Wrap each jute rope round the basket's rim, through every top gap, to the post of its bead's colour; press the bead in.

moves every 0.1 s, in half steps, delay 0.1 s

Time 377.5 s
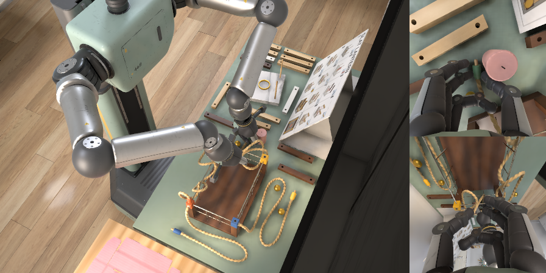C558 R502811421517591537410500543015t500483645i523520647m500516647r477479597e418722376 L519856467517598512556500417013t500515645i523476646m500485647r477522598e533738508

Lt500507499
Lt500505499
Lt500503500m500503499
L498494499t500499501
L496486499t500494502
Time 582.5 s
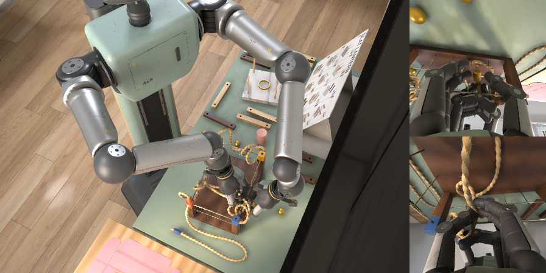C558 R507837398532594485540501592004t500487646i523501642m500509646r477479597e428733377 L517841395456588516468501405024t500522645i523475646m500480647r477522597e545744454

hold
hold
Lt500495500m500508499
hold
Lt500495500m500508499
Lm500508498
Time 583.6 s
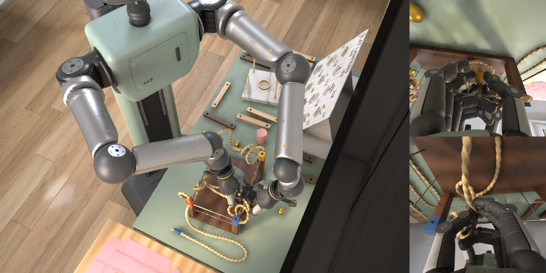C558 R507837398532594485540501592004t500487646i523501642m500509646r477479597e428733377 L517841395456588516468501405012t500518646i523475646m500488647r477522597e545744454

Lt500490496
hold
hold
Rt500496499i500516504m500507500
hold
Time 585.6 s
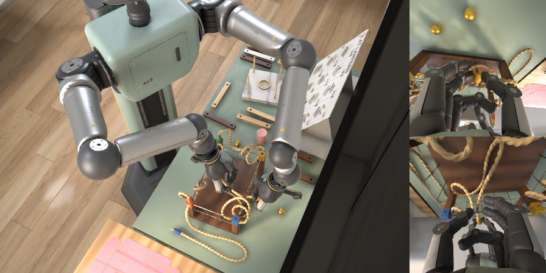C558 R496820405536592485539500592015t500483645i523519647m500516646r477479597e416720375 L523828394477597505466497406011t500514645i523475646m500486647r477522597e550729462

R446446464502504492500 L497400510459530476500
R443458428506506493500 L489390516448542477500
R441466399508508494500e359510484 L484378520439554479500
R441472382508510494500 L481372524435562480500
R442474378508510494500 L481372524431564479500
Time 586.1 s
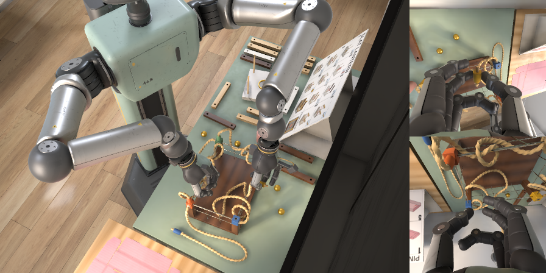C558 R481808388541590487543494590015t500483645i523519647m500516646r477479597e383720372 L522799396492593464432469433011t500514645i523475646m500486647r477522597e563714490

R447476390505508495500 L483380524431564479500
R454480402505508495500 L480384526433564481500
R466486426503506497500e454510510 L479394525433564481500
R477490448502504499500 L479402525431564479500
R488492474 L476412529431564479500
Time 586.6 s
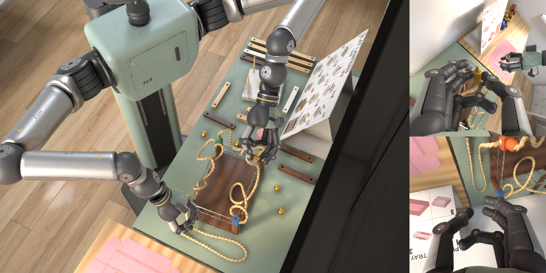C558 R469804363544589489549487586015t500483645i523519647m500516646r477479597e365725374 L517769401475562426407464501011t500514644i523475646m500486647r477522597e571721520

R496496493500502500500 L474420528433562481500
L480442521452546487500
L489464511471528492500
L490474506483518495500
L490476506485516496500
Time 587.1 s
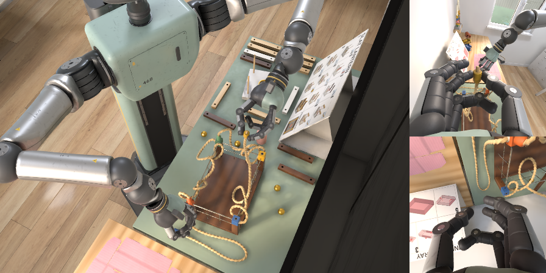C558 R468803360544589489550486586015t500483645i523519647m500516646r477479597e363725374 L511750406445528421417492555011t500514644i523475646m500486647r477522597e572734537

L492476508485516496500e500498500
L491476510484516498500e496482499
L489466509482516497500e491452502
L488444513479518494500e483428502
L488420515479520492500e482432503
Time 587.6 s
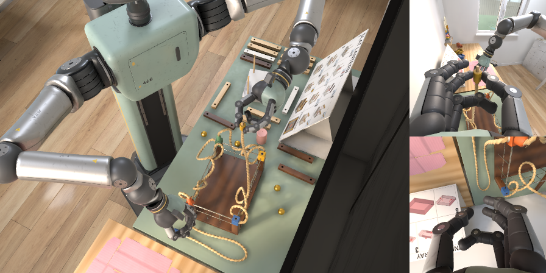C558 R468803360544589489550486586015t500483645i523519647m500516646r477479597e363725374 L508741408435518427426505567011t500514644i523475646m500486647r477522597e570725538

L489406518485514494500e484452504
L489406516e488470507
L492402514e490476506
L494412515e491478504
L495446509e494484500
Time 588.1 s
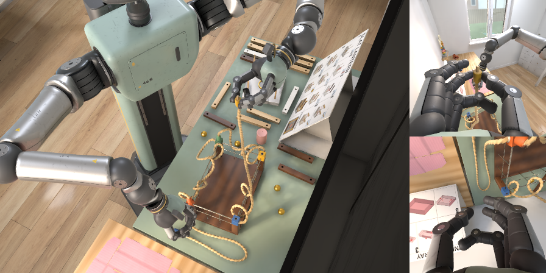C558 R468803360544589489550486586015t500483645i523519647m500516646r477479597e363725374 L506719412429514431432513572011t500514644i523475646m500486647r477522597e567717540

hold
hold
L499498502
hold
hold
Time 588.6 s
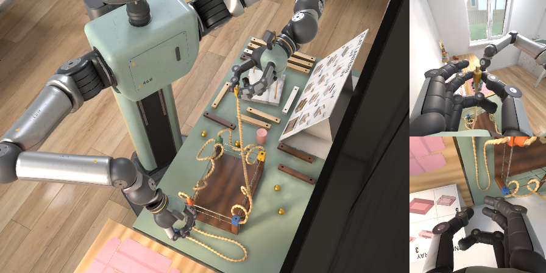C558 R468803360544589489550486586015t500483645i523519647m500516646r477479597e363725374 L506712413429514431432513572011t500514644i523475646m500486647r477522597e566715541

hold
hold
hold
hold
hold
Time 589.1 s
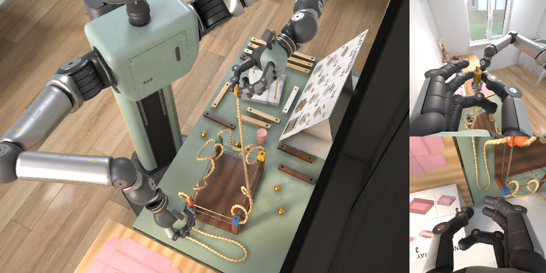C558 R468803360544589489550486586015t500483645i523519647m500516646r477479597e363725374 L506712413429514431432513572011t500514644i523475646m500486647r477522597e566715541

hold
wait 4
L496480505
L496460507
L495452509
L495452509
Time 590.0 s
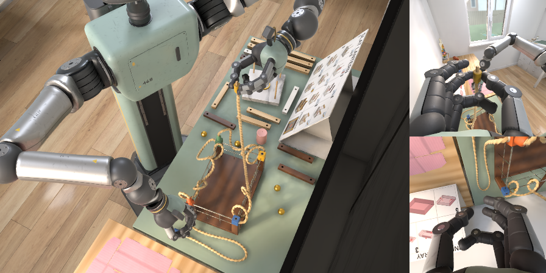C558 R468803360544589489550486586015t500483645i523519647m500516646r477479597e363725374 L506708413429514431432513572011t500514644i523475646m500486647r477522597e566714541

L495452509
L496454507
L496474505
L497490503
hold
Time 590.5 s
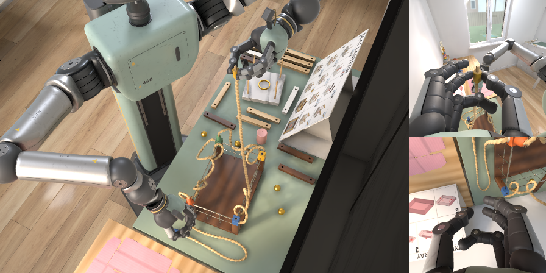C558 R468803360544589489550486586015t500483645i523519647m500516646r477479597e363725374 L505697415429514431432513572011t500514644i523475646m500486647r477522597e565711541

hold
hold
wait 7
L497482503
L496464507e492482498
L495456509
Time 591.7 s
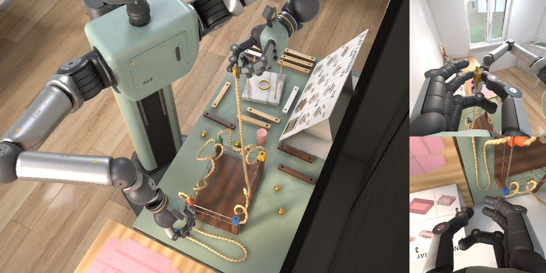C558 R468803360544589489550486586015t500483645i523519647m500516646r477479597e363725374 L505695415429514431432513572011t500514644i523475646m500486647r477522597e565711541

L493460509
L496474505
hold
L499498502
hold
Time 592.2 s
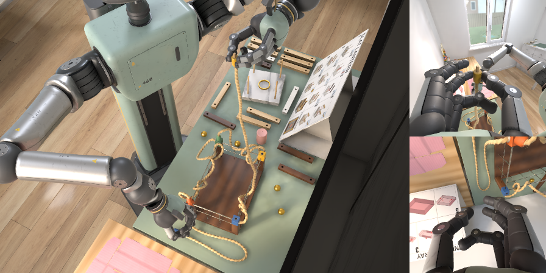C558 R468803360544589489550486586015t500483645i523519647m500516646r477479597e363725374 L504688416429514431432513572011t500514644i523475646m500486647r477522597e563708541

hold
hold
hold
hold
hold
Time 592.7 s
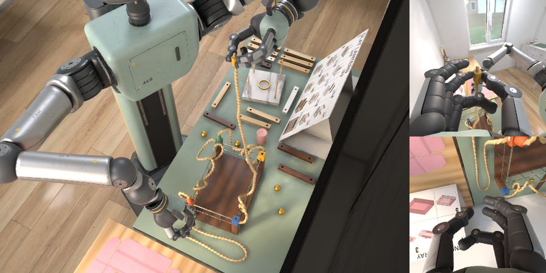C558 R468803360544589489550486586015t500483645i523519647m500516646r477479597e363725374 L504688416429514431432513572011t500514644i523475646m500486647r477522597e563708541

hold
hold
hold
hold
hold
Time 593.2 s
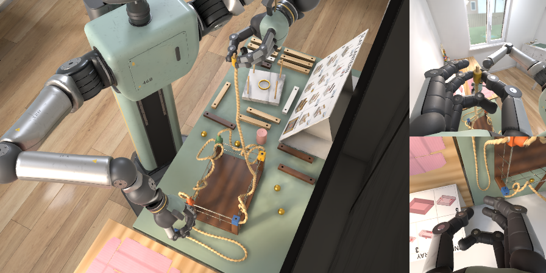C558 R468803360544589489550486586015t500483645i523519647m500516646r477479597e363725374 L504688416429514431432513572011t500514644i523475646m500486647r477522597e563708541

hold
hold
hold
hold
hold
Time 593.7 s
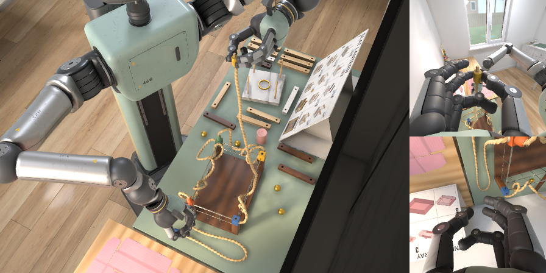C558 R468803360544589489550486586015t500483645i523519647m500516646r477479597e363725374 L504688416429514431432513572011t500514644i523475646m500486647r477522597e563708541

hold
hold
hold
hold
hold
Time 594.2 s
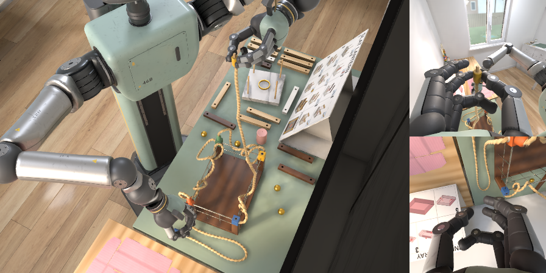C558 R468803360544589489550486586015t500483645i523519647m500516646r477479597e363725374 L504688416429514431432513572011t500514644i523475646m500486647r477522597e563708541

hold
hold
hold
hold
L502486515498500501500
L505474528496500501500
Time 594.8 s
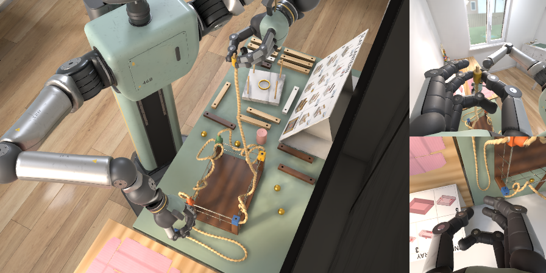C558 R468803360544589489550486586015t500483645i523519647m500516646r477479597e363725374 L505688416429514431432513572011t500514644i523475646m500486647r477522597e563708542

L507468535496502501500
L506470533496502501500
L504480522498500501500
hold
hold
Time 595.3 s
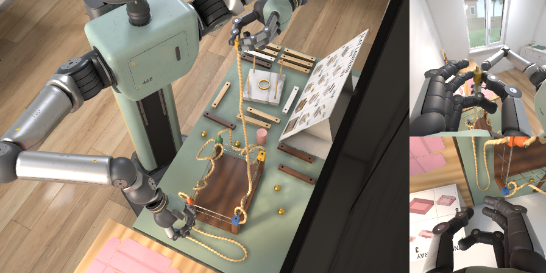C558 R468803360544589489550486586015t500483645i523519647m500516646r477479597e363725374 L506682423429511431432515572011t500514644i523475646m500486647r477522597e563711545

hold
hold
hold
hold
L498498501
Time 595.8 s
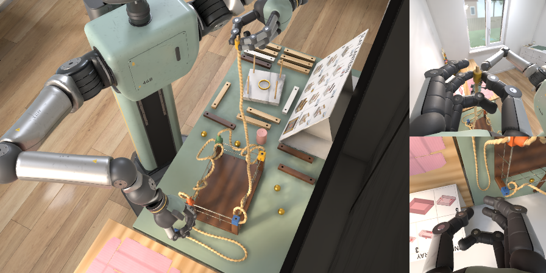C558 R468803360544589489550486586015t500483645i523519647m500516646r477479597e363725374 L506682423429511431432515572011t500514644i523475646m500486647r477522597e563711545

hold
hold
hold
hold
hold
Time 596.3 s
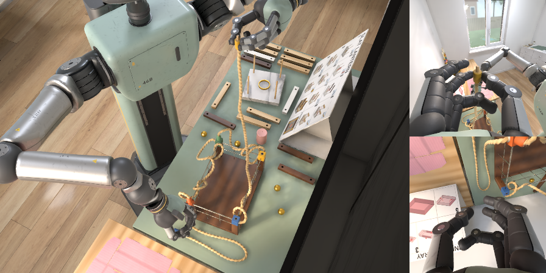C558 R468803360544589489550486586015t500483645i523519647m500516646r477479597e363725374 L506682422429511431432515572011t500514644i523475646m500486647r477522597e563711545

hold
hold
hold
hold
hold
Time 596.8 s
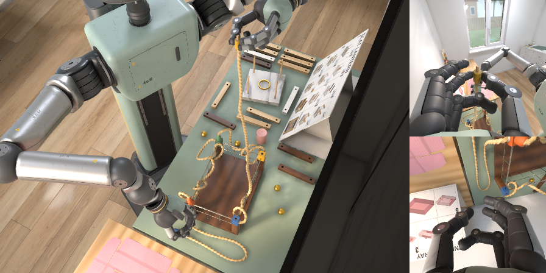C558 R468803360544589489550486586015t500483645i523519647m500516646r477479597e363725374 L506682422429511431432515572011t500514644i523475646m500486647r477522597e563710545

hold
hold
hold
hold
R505498520 L482548520525482507500e506526516
R512498539 L470596535552464514500e507538529
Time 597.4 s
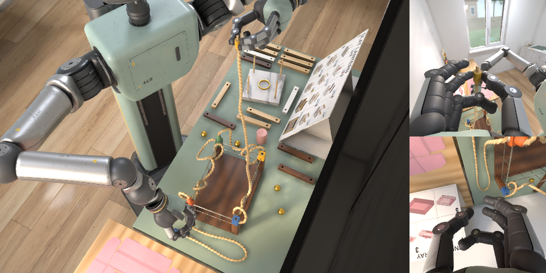C558 R469803361544589489550486586015t500483645i523519647m500516646r477479597e364725374 L505686423432515428428508569011t500514644i523475646m500486648r477522597e564713547

R514498545 L470614540564458516500e502524521
R514498539 L475616530566458516500e501500498
R511500528 L482616512565458514500
R507500519 L493616494565458514500
L503616480567456514500
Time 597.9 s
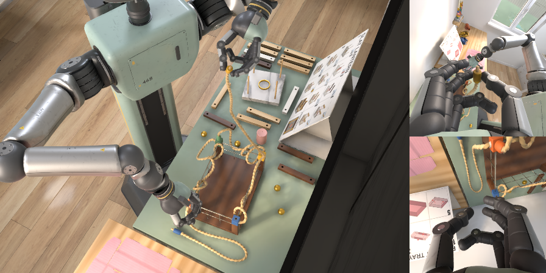C558 R472803370544589489550486586015t500483645i523519647m500516646r477479597e368723373 L501719429457552426410465527011t500514644i523475646m500486648r477522597e564712546

R499500504 L510614472566458516500
L515614469566458516500e484438415
L517614469564458516500e482446406
L521616470565456514500e484458392
R499496502 L520616472564458516500e486476384
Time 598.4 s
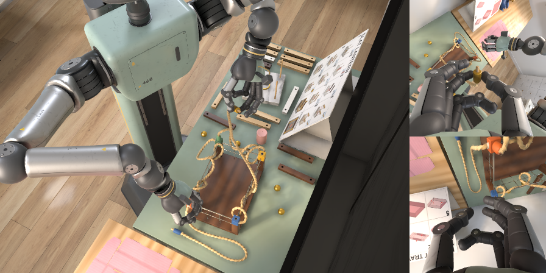C558 R472803371544589489550486586015t500483645i523519647m500516646r477479597e368723373 L505748422470582451416453472011t500514644i523475646m500486648r477522597e561700529

R500496506 L520618472564458516500e485490380
R505496514498500499500 L518614474558460514500e483506379
R509492529496500501500 L513612477553464512500
R515486550493500502500 L508612477549468511500
R525482569492500506500 L500608477543472510500
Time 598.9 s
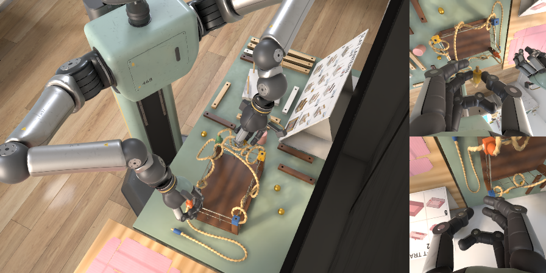C558 R474801376543589486550489586015t500483645i523519647m500516646r477479597e372721373 L510783414468595495444477420011t500514644i523475646m500486648r477522597e556701492

R529480585490500508500e586450505 L494608476539474509500
R532478594488500507500e602442514 L492604477535476510500
R531476591488500507500e606444521 L489594478529480508500
R519486559e570466517 L493558488517488505500
R506494524 L497520497
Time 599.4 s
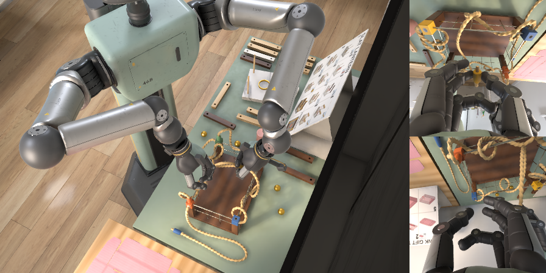C558 R482797396538590478550500587015t500483645i523519647m500516646r477479597e393709376 L508807409461591516461499408011t500514644i523475646m500486648r477522597e552714471

hold
L495496503
hold
hold
R502500501 L502498501
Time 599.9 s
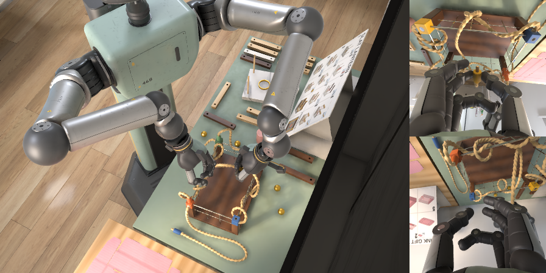C558 R482797397538590478550500586015t500483645i523519647m500516646r477479597e396707377 L507808409460590516462500408011t500514644i523475646m500486648r477522597e551716469

L502498501
hold
R499498502 L499498502
hold
hold
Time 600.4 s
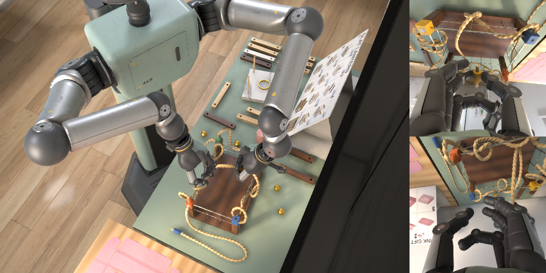C558 R482797397538590478550500586015t500483645i523519647m500516646r477479597e396707377 L508808409460590516462500408011t500514644i523475646m500486648r477522597e551716469

hold
hold
R488506474502500499500 L486446498473518493500
R478512444507500496500 L472392496446536485500
R470514434508500494500 L464366494434542482500
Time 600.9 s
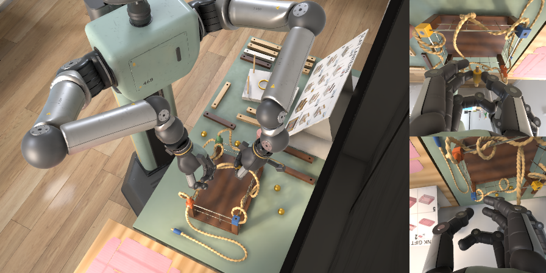C558 R481798391539590481550497586015t500483645i523519647m500516646r477479597e389711375 L506797407466594502450484415011t500514644i523475646m500486648r477522597e553708477

R470514436508500494500 L462372496434542484500e509436588
R474516435508500494500 L466376495436542484500e507448587
R478516438508500494500 L470378496438542485500e508464583
R483512450507500496500 L469384498444538487500e508476575
R487508463 L468386502447534488500e508482569
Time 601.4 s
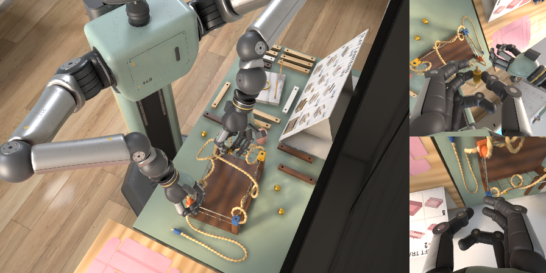C558 R474802375543589487550488586015t500483645i523519647m500516646r477479597e373721373 L498767405473589463422457455011t500514644i523475646m500486648r477522597e555697496

R492504477502500499500 L467388507453530489500e506488562
R494500490 L466394511459528491500e503492551
L463396513463526492500e500492546
L463400513465524492500e498492539
L463400513465522492500
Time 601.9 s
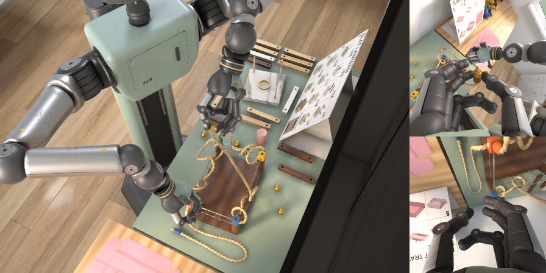C558 R472803371544589489550486586015t500483645i523519647m500516646r477479597e368724373 L488737406467571438411455496011t500514644i523475646m500486648r477522597e555692513

L463398515465524492500
R499500502 L463398515465524492500
L463398513465522492500
L463396513465522492500e495494517
L466406511467522491500e494494513
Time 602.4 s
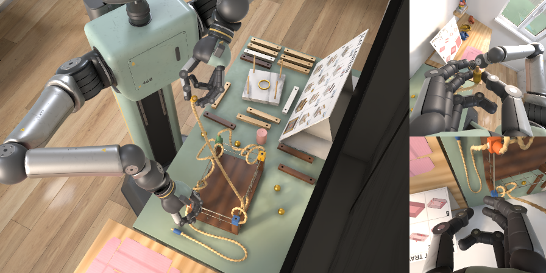C558 R472803371544589489550486586015t500483645i523519647m500516646r477479597e368724373 L477707409456549425411468532011t500514644i523475646m500486648r477522597e555691522

L477440508479514494500e498498506
Le502502501
L499498502
hold
hold
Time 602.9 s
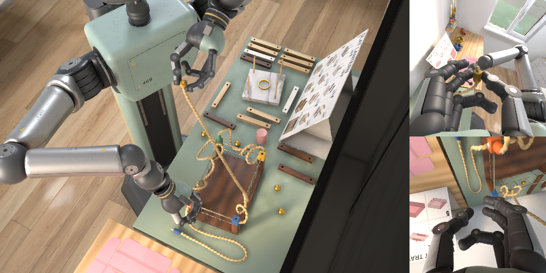C558 R472803370544589489550486586015t500483645i523519647m500516646r477479597e368724373 L474699409452543423412474540011t500514644i523475646m500486648r477522597e554690523

hold
R497496503 L496500505
hold
R499498504 L497500503
hold
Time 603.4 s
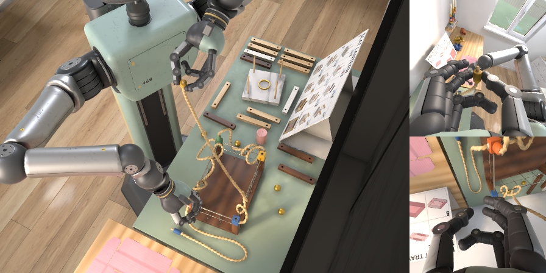C558 R472803371544589489550486586015t500483645i523519647m500516646r477479597e368724373 L474699410452543423412473540011t500514644i523475646m500486648r477522597e554690523

hold
hold
hold
hold
hold
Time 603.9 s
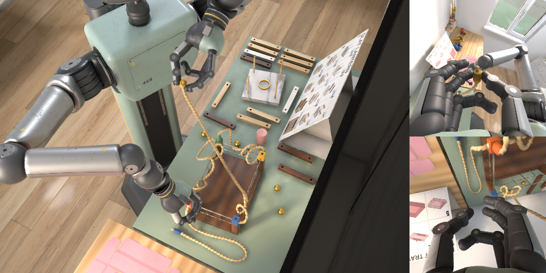C558 R472803371544589489550486586015t500483645i523519647m500516646r477479597e368724373 L474700410452543423412473540011t500514644i523475646m500486648r477522597e554690523

hold
hold
hold
hold
hold
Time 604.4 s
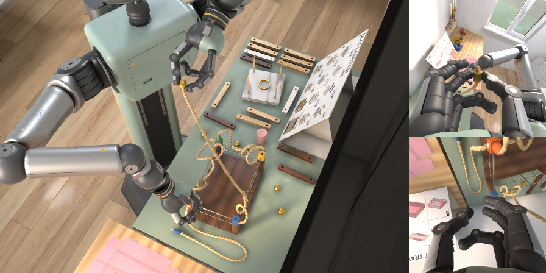C558 R472803371544589489550486586015t500483645i523519647m500516646r477479597e368724373 L474700410452543423412473540011t500514644i523475646m500486648r477522597e554690523

hold
hold
hold
hold
hold
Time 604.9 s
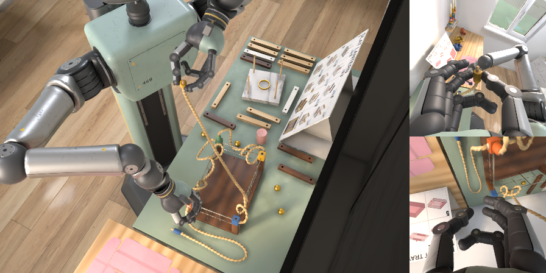C558 R472803371544589489550486586015t500483645i523519647m500516646r477479597e368724373 L474700410452543423412473540011t500514644i523475646m500486648r477522597e554690523

hold
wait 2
L513520551511504507500
L525542598523506513500
L533556607531500515500
L532566586536490512500
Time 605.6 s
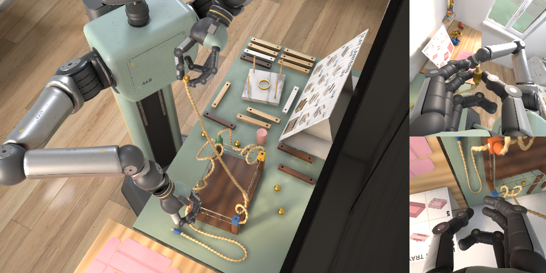C558 R472803370544589489550486586015t500483645i523519647m500516646r477479597e368724373 L476704419449547428414466539011t500514644i523475646m500486648r477522597e558696529

L526580551543478510500e503512526
L519592520552468508500e491484495
L517600492557460505500e483462458
L519610476562452502500e474448429
L523612469562452502500e472450412
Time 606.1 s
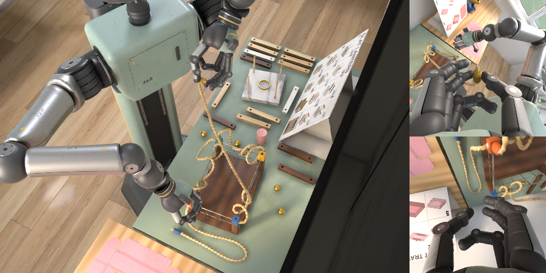C558 R472803371544589489550486586015t500483645i523519647m500516646r477479597e368724373 L484727431458570442414449501011t500514644i523475646m500486648r477522597e559698533

L527612470559456504500
L535616472558456508500
L541616472556460509500
R502496507 L543612470553464510500e494518401
R504494516498500499500 L543614470551466512500e494528401
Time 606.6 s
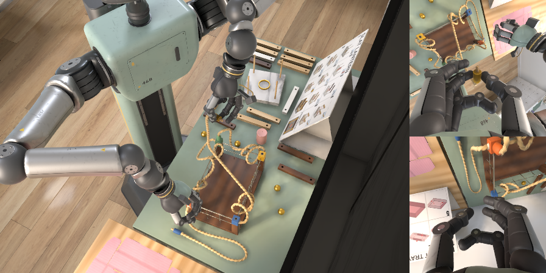C558 R472803371544589489550486586015t500483645i523519647m500516646r477479597e368724373 L493759423472592474429462441011t500514644i523475646m500486648r477522597e555692507

R510492532496500501500 L540610469545470510500e496538408
R515488550493500504500 L537610471539474509500e496548410
R525482569490500506500 L533606470533478507500e494552415
R531478585490500506500 L531604469527480507500e491556421
R532478594490500508500 L529602469523482506500
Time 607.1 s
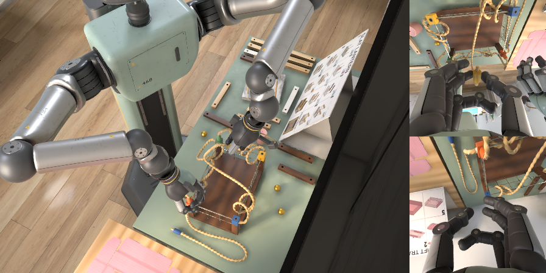C558 R476801380542589484550492586015t500483645i523519647m500516646r477479597e376718373 L503790415465594506452487413011t500514644i523475646m500486648r477522597e553703483

R531476591490500508500e610440524 L525594470522484504500
R519486559493500504500 L515558483514490502500
R506494522
L496498501
hold
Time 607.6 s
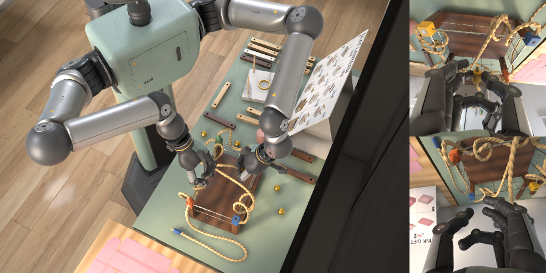C558 R482797397538590478550500586015t500483645i523519647m500516646r477479597e396707377 L509809409461590516462500407011t500514644i523475646m500486648r477522597e550714469

hold
hold
R502500501 L502498501
L502496501
hold
